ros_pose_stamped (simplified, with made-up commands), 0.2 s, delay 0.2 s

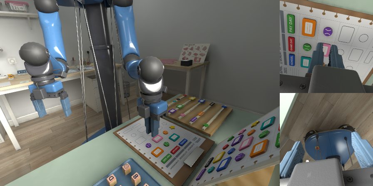R 500 -28 116, 0 0 -100, 0 -100 0, 94. L 545 349 58, 0 0 -100, -70 -72 0, 15. Base. Camera 936 339 362, -93 -6 -37, -5 100 -5
right_pose: {position: {x: 0.5000, y: -0.0276, z: 0.1162}, orientation: {x: -1.000, y: 0.000, z: 0.001, w: 0.000}}
right_gripper: {position: 0.0940}
left_pose: {position: {x: 0.5455, y: 0.3491, z: 0.0577}, orientation: {x: -0.926, y: 0.377, z: -0.001, w: 0.002}}
left_gripper: {position: 0.0148}
base: {forward: 0.0000, left: 0.0000, turn_left: 0.000}

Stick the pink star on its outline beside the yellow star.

right_pose: {position: {x: 0.4998, y: -0.0271, z: 0.1165}, orientation: {x: -1.000, y: 0.000, z: 0.000, w: 0.000}}
left_pose: {position: {x: 0.4769, y: 0.4140, z: 0.0575}, orientation: {x: -0.926, y: 0.378, z: 0.001, w: 0.000}}
left_gripper: {position: 0.0340}
base: {forward: -0.0001, left: -0.0001, turn_left: 0.000}
